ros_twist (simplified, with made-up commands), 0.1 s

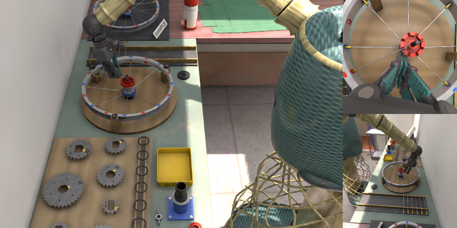R 823 -212 115, -25 3 -97, 12 99 0, 1. Base. Camera 375 948 1130, 12 -69 -72, -98 -18 0

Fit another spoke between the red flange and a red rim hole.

twist: {linear: {x: 0.006, y: 0.001, z: -0.001}, angular: {x: 0.01, y: -0.04, z: -0.04}}
gripper: {position: 0.000}
cmd_vel: {linear: {x: 0.000, y: 0.000}, angular: {z: 0.00}}
